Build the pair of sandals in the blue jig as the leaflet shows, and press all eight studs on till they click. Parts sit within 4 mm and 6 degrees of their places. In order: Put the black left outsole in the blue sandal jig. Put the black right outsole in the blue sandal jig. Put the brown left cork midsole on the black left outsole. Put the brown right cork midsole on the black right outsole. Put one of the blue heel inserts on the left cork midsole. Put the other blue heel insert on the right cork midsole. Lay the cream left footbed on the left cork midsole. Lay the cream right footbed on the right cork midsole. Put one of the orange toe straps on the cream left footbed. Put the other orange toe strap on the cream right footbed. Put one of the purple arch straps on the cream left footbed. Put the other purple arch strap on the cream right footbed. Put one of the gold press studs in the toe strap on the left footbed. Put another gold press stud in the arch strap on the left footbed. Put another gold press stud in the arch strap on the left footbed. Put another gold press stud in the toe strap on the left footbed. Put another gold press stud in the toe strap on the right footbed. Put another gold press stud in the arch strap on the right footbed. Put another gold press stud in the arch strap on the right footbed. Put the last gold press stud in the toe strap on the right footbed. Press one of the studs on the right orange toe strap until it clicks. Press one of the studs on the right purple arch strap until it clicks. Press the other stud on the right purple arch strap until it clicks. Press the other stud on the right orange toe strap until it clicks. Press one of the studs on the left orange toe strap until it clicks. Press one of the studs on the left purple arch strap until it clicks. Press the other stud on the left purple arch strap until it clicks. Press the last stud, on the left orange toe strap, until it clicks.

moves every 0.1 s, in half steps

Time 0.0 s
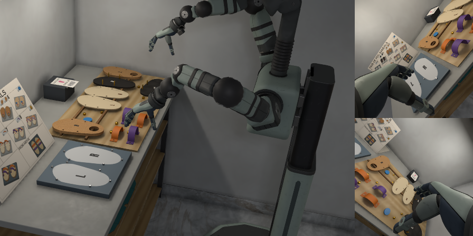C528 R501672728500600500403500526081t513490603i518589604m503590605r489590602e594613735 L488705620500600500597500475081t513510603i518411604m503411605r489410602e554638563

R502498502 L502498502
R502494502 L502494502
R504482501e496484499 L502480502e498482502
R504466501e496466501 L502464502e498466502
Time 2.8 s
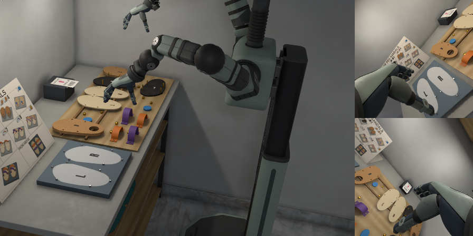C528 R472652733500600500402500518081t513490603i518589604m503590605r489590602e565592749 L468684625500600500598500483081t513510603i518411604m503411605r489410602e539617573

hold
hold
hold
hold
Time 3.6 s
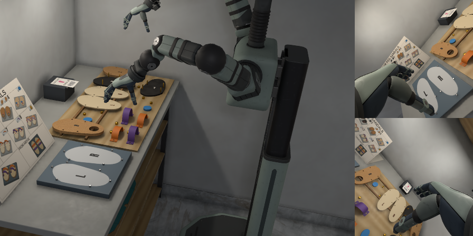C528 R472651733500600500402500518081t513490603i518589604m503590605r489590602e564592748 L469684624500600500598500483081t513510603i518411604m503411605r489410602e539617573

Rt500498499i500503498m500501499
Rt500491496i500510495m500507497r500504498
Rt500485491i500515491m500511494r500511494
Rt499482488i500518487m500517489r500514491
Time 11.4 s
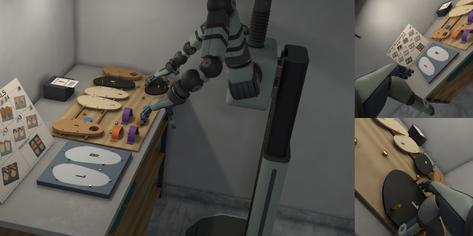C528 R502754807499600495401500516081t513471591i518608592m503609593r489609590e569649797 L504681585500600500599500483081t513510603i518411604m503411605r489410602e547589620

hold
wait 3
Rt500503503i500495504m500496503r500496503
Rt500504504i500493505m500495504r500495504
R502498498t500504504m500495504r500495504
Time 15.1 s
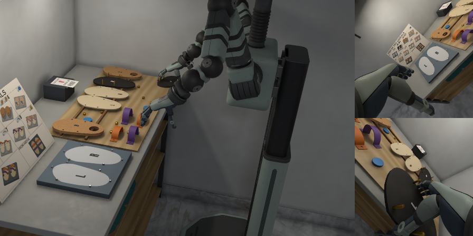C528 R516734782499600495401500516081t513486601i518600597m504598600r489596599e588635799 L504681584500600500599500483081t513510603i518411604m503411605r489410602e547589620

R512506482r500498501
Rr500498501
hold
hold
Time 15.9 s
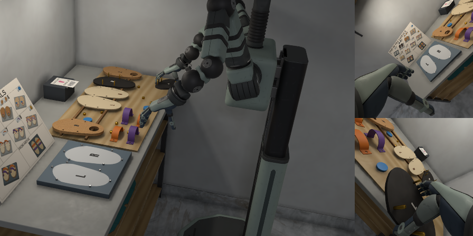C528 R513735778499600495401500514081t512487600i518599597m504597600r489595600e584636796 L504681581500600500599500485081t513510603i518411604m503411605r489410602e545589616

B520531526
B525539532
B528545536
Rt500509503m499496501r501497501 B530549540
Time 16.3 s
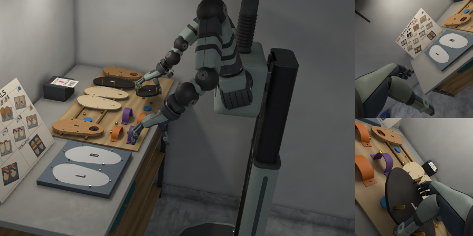C528 R491735754500600495400500505081t512487601i518599597m504597600r489595600e560636779 L499682557501600500600499494081t513510603i518411604m503411605r489410602e538589597

B533553544
R504496498 B535557547
Rr500498501 B536559549
B536560550
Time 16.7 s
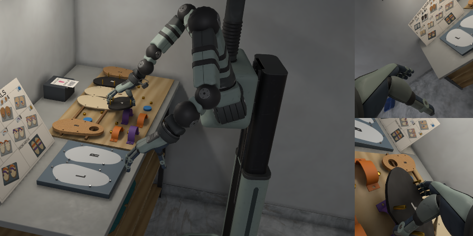C528 R459735711501600495401500489081t513487601i518599597m503597600r490594600e527636751 L498682518500600500600500510081t513510603i518411604m503411605r489410602e531589567

Ri500497502 B536559549
Rt500507502i500496502m501498501r500501500 B535558547
R506500501t500505501i500497502 B533554545
Rt500491498i500504499m501502501r500497501 B531550542
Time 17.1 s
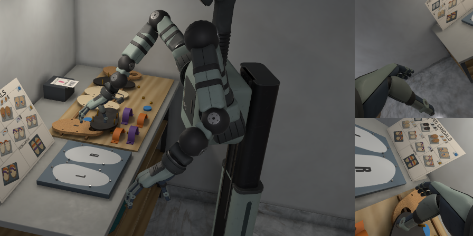C528 R439735673501600495403500477081t512497604i518594599m503593601r490593601e498636717 L501682486500600500598499522081t513510603i518411604m503411605r489410602e528589536

Rt500492499i500502500m500499502r500494502 B528545537
Rt500494500i500501501m500498503 B525540532
Ri500497502m500496503r500496501 B490485488
Rt500503501i500497502m500496502r500495500
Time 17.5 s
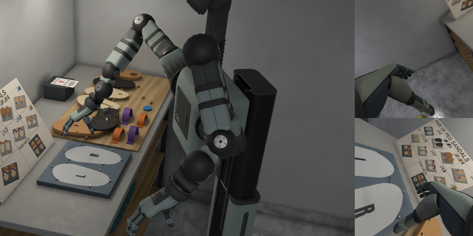C528 R428734645502600498405501470081t512490603i518596600m504592604r490588602e485636698 L504684463500600502596499529081t513510603i518411604m503411605r489410602e528589520

Rt500504501i500495503m500494501
Rt500503501m500494501r500496500
Rt500501500i500496502r500496500
R499482449i500495502m500495500r500495500
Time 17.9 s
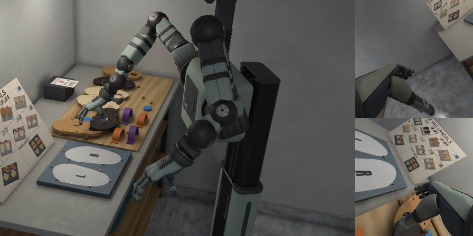C528 R437734669500600493403498475081t513493604i518591603m504586606r490582602e494636711 L506679485499600498597501524081t513510603i518411604m503410605r489410602e528588530

Rt500502500m500496500
R484504489t500506500m500496499r500496500
Rt500506500i500498501m500495500r500495500
Rt500506500m500495500
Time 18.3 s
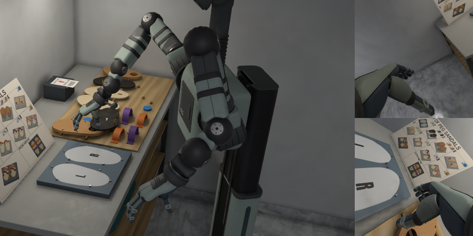C528 R434735661502600496404500473072t513499604i517588605m504580605r490576602e492636708 L503682477501600501597499525081t513510603i518411604m503410605r489410602e528589528

R509498511t500505500i500496501m500495500r500495500 L510492514 B499499500
Rt500506500i500493501m500495500r500495500
Rt500506500m500495500r500495500
Rt500506500i500496500m500495500r500495500
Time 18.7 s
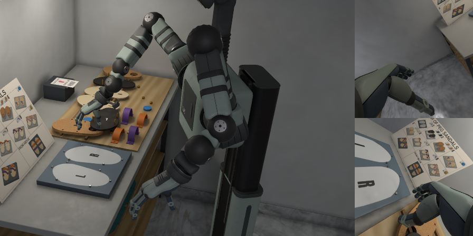C528 R435734661501600496404500473060t513505604i517581606m504574605r490570602e492636708 L504682476500600501597500526081t513510603i518411604m503410605r489410602e528589527

Rt500505500i500497500m500495500r500495500
Rt500505500i500497500m500495500r500495500
Rt500505500i500496500m500495500r500495500
Rt500505500m500495500r500495500
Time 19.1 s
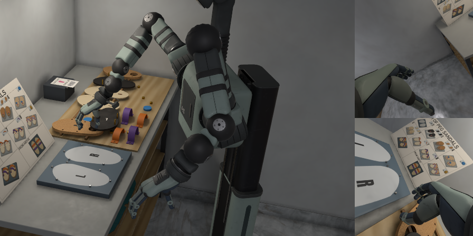C528 R434735662501600495404500473049t513511604i517577606m504568605r490565602e492636708 L504682478500600500597500526081t513510603i518411604m503410605r489410602e528589527

Rt500504500i500497500m500495500r500495500
Rt500504500i500497500m500495500r500495500
Rt500503500i500496500m500495500r500495500
Rt500504500m500495500r500495500
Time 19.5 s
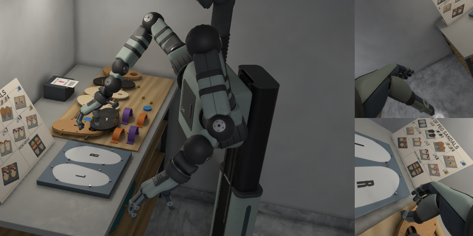C528 R434735661501600495404500473040t513515604i517573606m504562605r490559602e492636708 L504682477500600500597500526081t513510603i518411604m503410605r489410602e528589527

Ri500496500m500495500r500495500
Rt500504500i500496500m500495500r500495500
Rt500504500i500496500m500495500r500495500
Rt500504500i500496500m500495500r500495500
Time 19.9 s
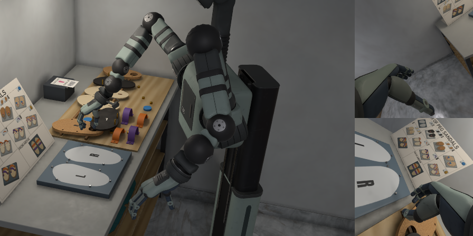C528 R434735661501600495404500473031t513519604i517568606m504556605r490553602e492636708 L504682477500600500597500526081t513510603i518411604m503410605r489410602e528589527

Rt500504500i500495500m500495500r500495500
Rt500504500i500495500m500495500r500495500
Rt500504500i500495500m500495500r500495500
Rt500504500i500494500m500495500r500495500
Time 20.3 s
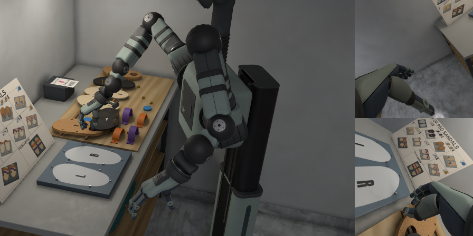C528 R434735661501600495404500473020t513523604i517563606m504550605r490547602e492636708 L504682477500600500597500526081t513510603i518411604m503410605r489410602e528589527

Rt500504500i500494500m500495500r500495500
Rt500504500i500494500m500495500
Rt500504500i500494500m500495500
Rt500505500i500494500m500495500
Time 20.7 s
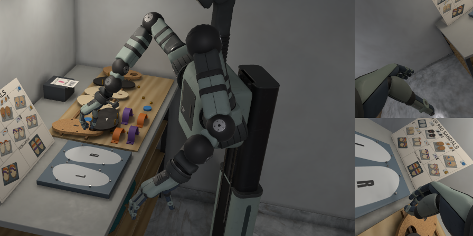C528 R434735661501600495404500473009t513528605i517555606m504544606r490543602e492636708 L504682477500600500597500526081t513510603i518411604m503410605r489410602e528589527

Rt500505500i500493500
Rt500505500i500493500
R504492501500496500500t500497500i500499500m500509500r500509500
R504478508500484500500t500492500i500505499m500511500r500513501
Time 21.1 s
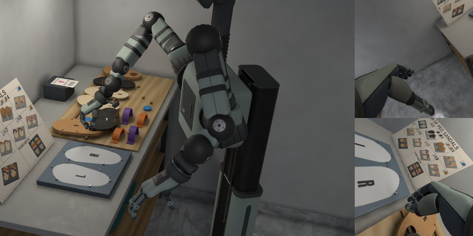C528 R435734662502600495404500471004t513531605i517550606m504546605r490546602e492635708 L504682477500600500597500526081t513510603i518411604m503410605r489410602e528589527

R506468514502472501500t500488500i500509500m500513500r500517501e509452486
R509470524502456501500t500488500i500511500m500514500r500509499e497436470
R510476528501444498500t500488500i500512500m500512500r500510499e485442462
R509480530501440498500t500488500i500512500m500513500r500509499e484464470
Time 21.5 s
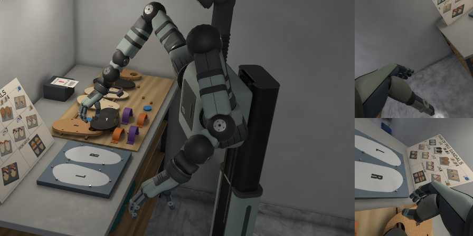C528 R436728667503600497420501440033t513517605i517563606m504562605r490561602e492624703 L504682477500600500597500526081t513510603i518411604m503410605r489410602e528589527

R511486531502438501500t500488500i500512500m500513500r500511500
R511492533500436500500t500488500i500511500m500513500r500513500
R511494533500436500500t500488500i500511500m500512500r500514500
R511494531500438500500t500488500i500511500m500512500r500513500
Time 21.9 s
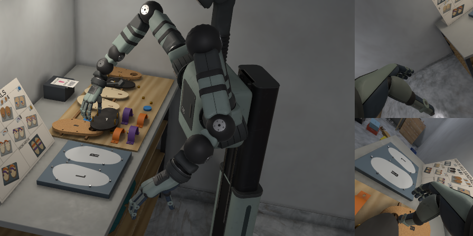C528 R438726674504600499456501410062t513503605i517577606m504577606r490576602e489623700 L504682477500600500597500526081t513510603i518411604m503410605r489410602e528589527

R511496531503438499500t500488500i500510500m500511500r500513500
R511498531503436499500t500488498i500511498m500511499
R511500531502436501500t500489496i500510496m500511497r500512498
R511500531500438500500t500488495i500511495m500512496r500511496
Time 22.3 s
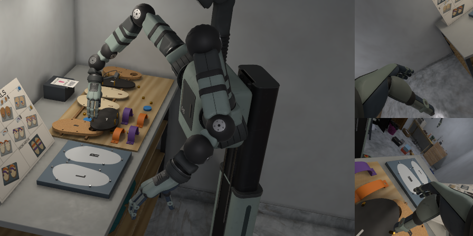C528 R440726681503600502503502400081t513489603i517588605m504590604r490590602e482625695 L504682477500600500597500526081t513510603i518411604m503410605r489410602e528589527

R511500531500438500500t499489494i500512494m500512494r500512494
R511502531502438501500t500488493i500513492m500511493r500511493
R511504531502438501500t498489493i500513491m500511492r500511492
R511506531502438501500t500492495i501512491r500509493
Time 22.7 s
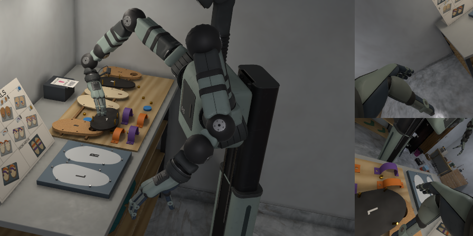C528 R442727688502600504548503412081t512475595i517601598m504604596r490604593e474628689 L504682477500600500597500526081t513510603i518411604m503410605r489410602e528589527

R511508531502438501500t500496496i501506494
R511510531502436501500t501498498i500504496
R513510531502436501500
R511512533501438503500i500501499
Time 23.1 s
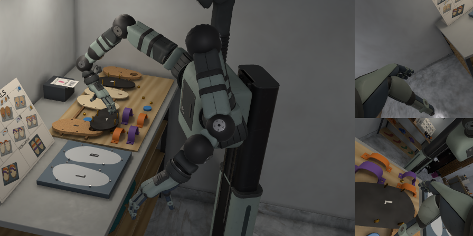C528 R444730695499600505583504444081t513472592i517607593m504607594r490608590e466632679 L504682477500600500597500526081t513510603i518411604m503410605r489410602e528589527

R510514528499444502500
R508514521500456500500
R507514517502466501500e476530461
R507512517502470501500e479534466
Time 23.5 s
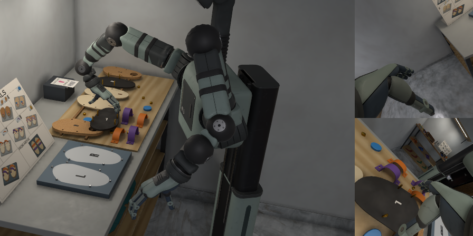C528 R445733700497600505596504473081t513472592i518607592m504607594r490608590e460637670 L504682477500600500597500526081t513510603i518411604m503410605r489410602e528589527

R506512514500474500500e482532471
R505516510500480500500e486532479
R506518508499484502500
R505518506499486502500
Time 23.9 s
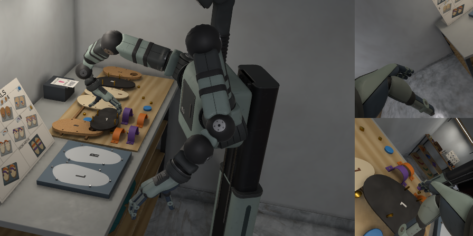C528 R446737702496600504599504488081t513472592i518607592m504607594r490608590e457644664 L504682477500600500597500526081t513510603i518411604m503410605r489410602e529589527

R505516506500488500500
hold
hold
hold
hold
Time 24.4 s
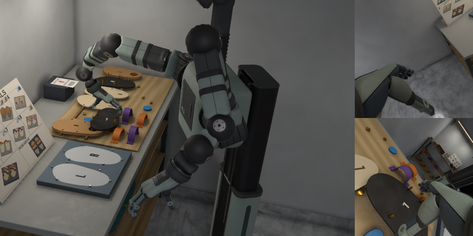C528 R446738703496600504600504492081t513472592i518607592m504607594r490608590e456646663 L504682477500600500597500526081t513510603i518411604m503410605r489410602e529589527

R504502495498498499500r500500501
R505508491496496499500e495518496
R504520493e497530501
R503530497e498536506
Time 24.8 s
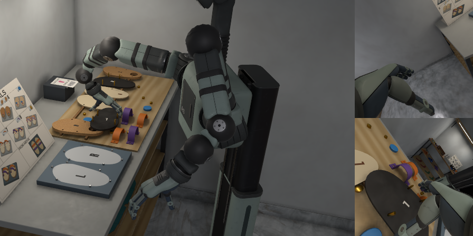C528 R446742701497600502600503494081t513472592i518607592m504607594r490608591e456649663 L504682477500600500597500526081t513510603i518411604m503410605r489410602e529589527

R503534499e503538509
R502534501
R502528501
R503518499
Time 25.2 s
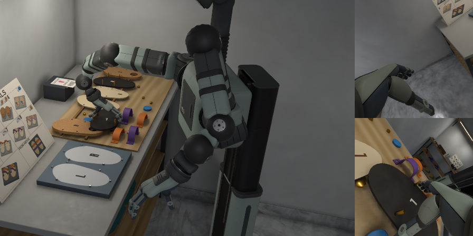C528 R446748702497600502600503494081t513472592i518607592m504607594r490608591e456656665 L504682477500600500597500526081t513510603i518411604m503410605r489410602e529589527

R503508499
hold
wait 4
R501500498
hold
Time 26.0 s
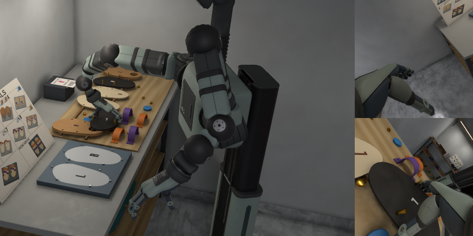C528 R446749701497600502600503494081t513472592i518607592m504607594r490608591e456657665 L504682477500600500597500526081t513510603i518411604m503410605r489410602e529589527

hold
R504498499
hold
R503498499t500502501i500499501m500498501r500497502
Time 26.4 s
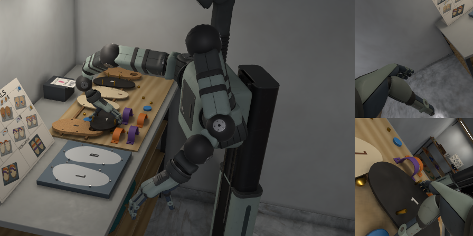C528 R446749701497600502600503494081t513472592i518607592m504607594r490608591e456657665 L504682477500600500597500526081t513510603i518411604m503410605r489410602e529589527

Rt500505504i500495504m500495504r500493504
Rr500493504
Ri500495504m500495504r500494504
Rt500499499i500500499m500495503r500501500
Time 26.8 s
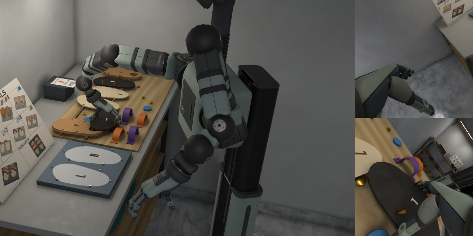C528 R446749701497600502600503494081t513475595i518603596m504603597r490602595e456657665 L504682477500600500597500526081t513510603i518411604m503410605r489410602e529589527

Rt500498498i500499501m500499501r500501500
Rt500503501i500497502m500499500r500499500 L502500501
Rt500508504i500493504m500497500r500497501
Rt500511506i500491504m500495501
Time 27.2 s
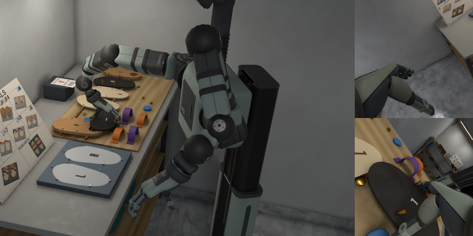C528 R446749701497600502600503494081t513477595i518602597m504601598r490601595e456657665 L504682477500600500597500526081t513510603i518411604m503410605r489410602e528589527

hold
Rt500509505i500492504m500495502
R503498499t500509504i500492504m500495502
R503496499i500491504m500494502
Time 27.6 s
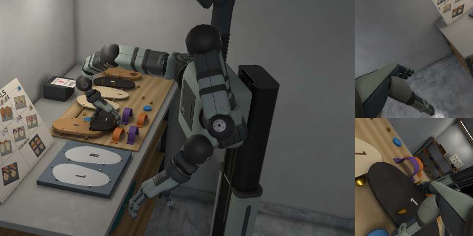C528 R446749701497600502600503494081t513480598i518599598m504599599r490600595e456657665 L504682477500600500597500526081t513510603i518411604m503410605r489410602e528589527

R503492499t499509504i500491504m500494503
R502488501
R502484501
R503480499t500509504i499492504m500494502
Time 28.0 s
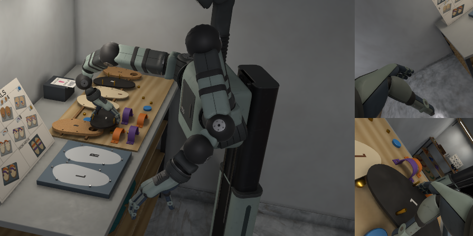C528 R446747701497600502600503494081t512481599i518597599m504597601r490600596e456655664 L504682477500600500597500526081t513510603i518411604m503410605r489410602e529589527

R503466490500504500500
R502454480500510500500t501510504i499492504
R497454455500520500500t500511504i500492503m500495502
R496464432500532500500
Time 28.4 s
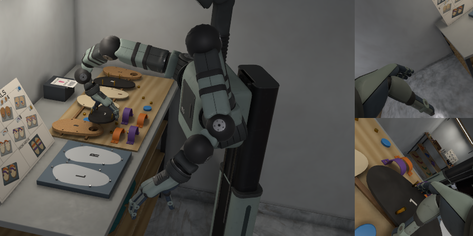C528 R445739695497600502598503483081t513482599i518595601m504595602r490600596e456648662 L504682477500600500597500526081t513510603i518411604m503410605r489410602e529589527

R494474412501542498500t500511504i500491503m500494502
R490482403501548498500
R491486401501550498500
R492490399500550500500
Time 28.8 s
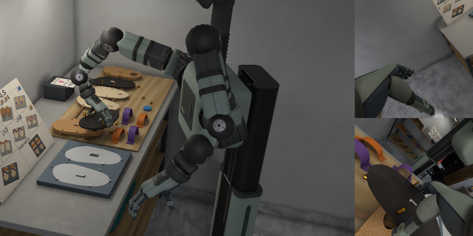C528 R443735674499600504586503449081t513483600i518594601m504594603r490600596e457639660 L504682477500600500597500526081t513510603i518411604m503410605r489410602e529589527

R492494399498548499500
R492496399499548497500
R491500401501550498500
R493502401500550500500
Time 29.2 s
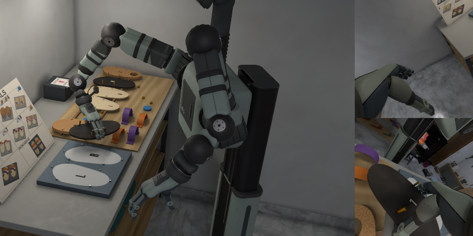C528 R441736655501600504566502425081t513484600i518594601m504594603r490600596e458634657 L504682477500600500597500526081t513510603i518411604m503410605r489410602e529589527

R493502401498550499500
R491504401498548499500
R491508401498548499500t500511503i499491503m500494502
R491510401498548499500
